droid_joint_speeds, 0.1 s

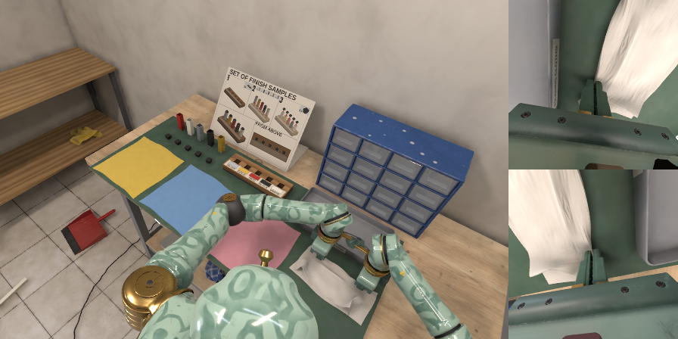R joints 87 26 -76 93 -144 122 112, 521 -110 22, 1 0 -100, 100 -1 1, 2. L joints 88 14 -77 82 -145 121 115, 530 34 22, 1 -1 -100, -100 0 -1, 2. Torso joints 273. Base. Camera 9 -47 884, 57 39 -72, 61 -79 5

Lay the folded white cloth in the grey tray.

[0.06, 0.01, 0.01, 0.02, 0.03, 0.05, -0.01, 0.98, 0.03, 0.02, 0.01, 0.05, 0.02, 0.04, 0.01, 1.00, 0.000, 0.000, 0.000, 0.00]
